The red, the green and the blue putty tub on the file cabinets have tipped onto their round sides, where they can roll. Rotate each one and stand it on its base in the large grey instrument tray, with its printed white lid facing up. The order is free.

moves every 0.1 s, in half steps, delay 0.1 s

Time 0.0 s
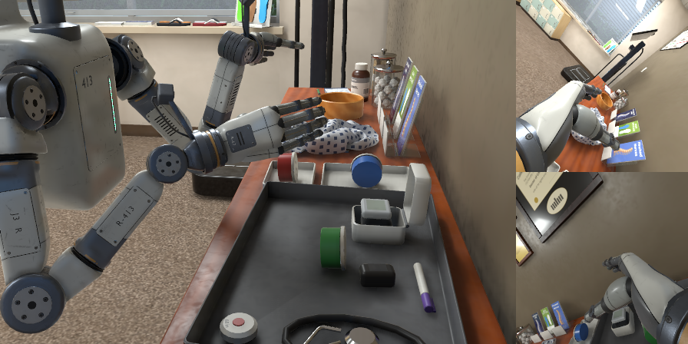C522 R509559454556507583577460451096t515488623i521606624m504606625r487607622l472604602e420608397 L514545564584516551552496415096t515512623i521394624m504394625r487393622l472396602e462600525

hold
L512504501501506504500
L533510502504514511500
L551518502508522518500
L563522503511530523500
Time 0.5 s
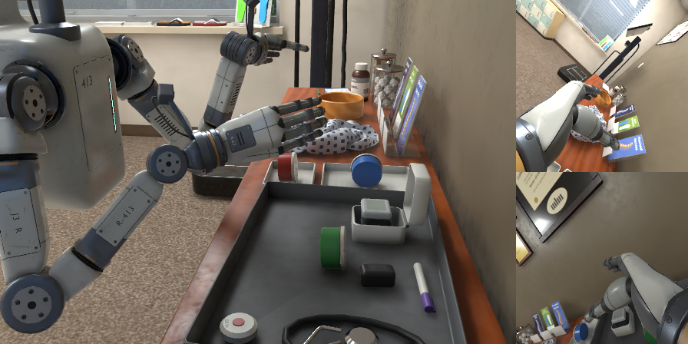C522 R509559454556507583577460451096t515488623i521606624m504606625r487607622l472604602e420608397 L521547564587521544544502410096t515512623i521394624m504394625r487393622l472396602e461600526

L568528500512538527500e486498532
L564530497512542527500e483498539
L559532495512546526500e478496540
L553532494514546526500e476496542
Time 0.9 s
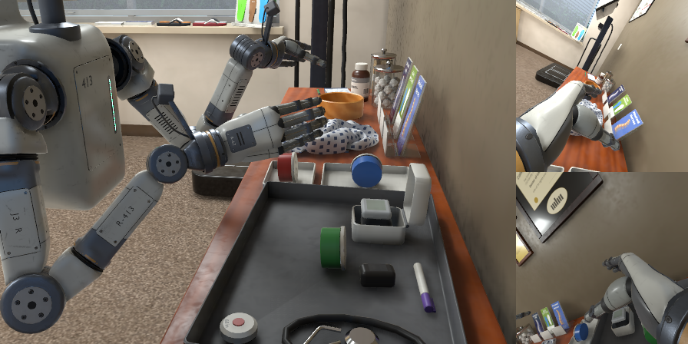C522 R509558454556507583577460451096t515488623i521606624m504606625r487607622l472604602e420608397 L535554562591536519514516402096t515512623i521394624m504394625r487393622l472396602e458599533

L549534491515546524500e477492544
L545536490515548524500
L540538489513548522500
L538538488513550522500
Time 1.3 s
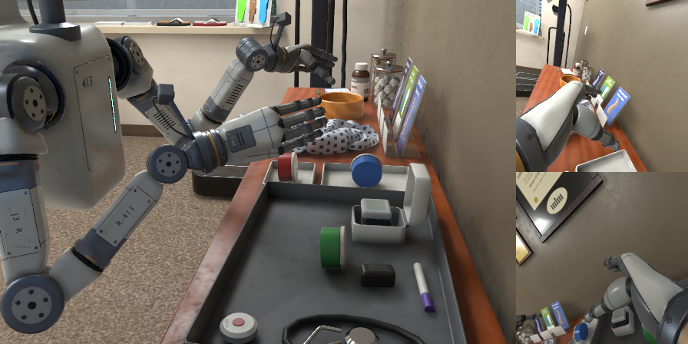C522 R509559454556507583577460451096t515488623i521606624m504606625r487607622l472604602e420608397 L545563559585551492476525406096t515512623i521394624m504394625r487393622l472396602e453597543

L536538486514550520500
L532540485514550518500
L530542485514550518500
L530544487515550516500
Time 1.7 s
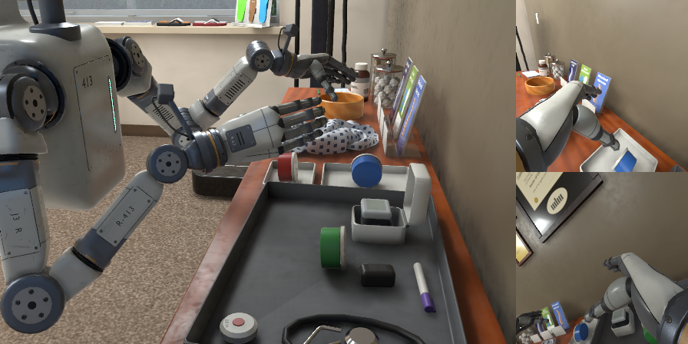C522 R509558454556507583577460451096t515488623i521606624m504606625r487607622l472604602e420608397 L551572555569565468440528425096t515512623i521394624m504394625r487393622l472396602e450592553

L528544484515550514500
L525546483513548513500
L522546485514550511500
L522548485514550511500
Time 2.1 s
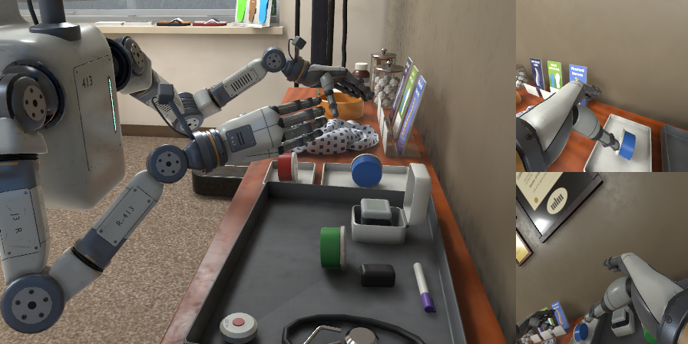C522 R509558454556507583577460451096t515488623i521606624m504606625r487607622l472604602e420608397 L556583551547575453415526455096t515512623i521394624m504394625r487393622l472396602e451584559

L520548484512550509500
L516548483513548507500
L512546484513546505500
L508542483511542505500
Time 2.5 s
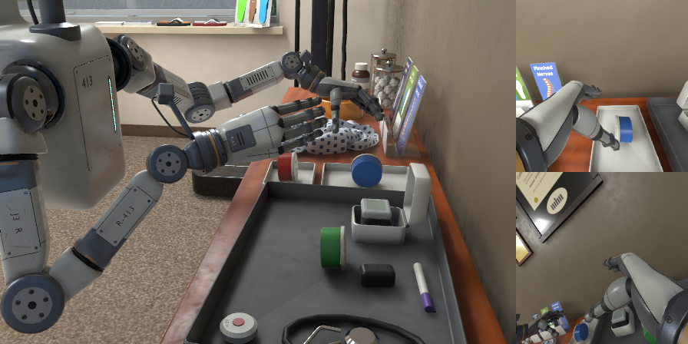C522 R509559454556507583577460451096t515488623i521606624m504606625r487607622l472604602e420608397 L559593548525581447403523491096t515512623i521394624m504394625r487393622l472396602e461578558

L506536483509536504500
L503530486508530502500
L502520492506520501500
hold
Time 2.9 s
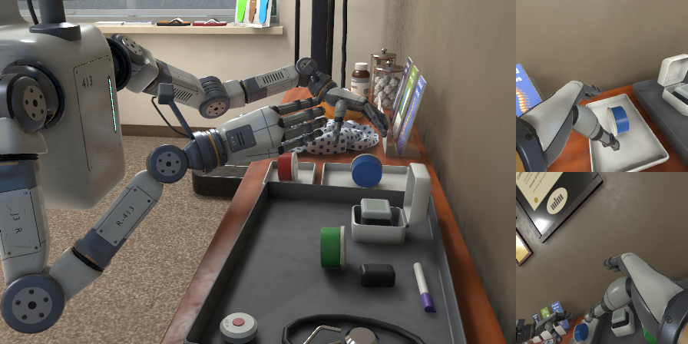C522 R509559454556507583577460451096t515488623i521606624m504606625r487607622l472604602e420608397 L559600545511585448403521514096t515512623i521394624m504394625r487393622l472396602e469574553

hold
hold
L500502498t500499500i500501500m500501500r500501500l500501500
L503518488500502500500t500495501i500502501r500505500l500503502
L507538479t500481504i500509503m500506501
